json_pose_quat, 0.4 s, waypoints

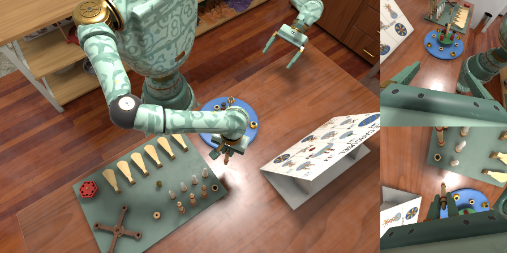R 549 -194 920, 0 0 -100, -97 -25 0, 16. L 455 255 944, -6 -77 -63, -100 9 0, 110. Base. Camera 716 -517 1765, -35 33 -88, 75 66 -5
{"right": {"position": [0.549, -0.194, 0.920], "rotation": [0.002, 0.791, -0.612, 0.001], "gripper": 0.016}, "left": {"position": [0.455, 0.255, 0.944], "rotation": [0.315, 0.610, -0.666, 0.291], "gripper": 0.110}, "base": [0.000, 0.000, 0.000]}

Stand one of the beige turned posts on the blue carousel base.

{"right": {"position": [0.518, -0.080, 0.922], "rotation": [0.001, 0.791, -0.611, 0.000], "gripper": 0.000}, "left": {"position": [0.454, 0.255, 0.945]}}
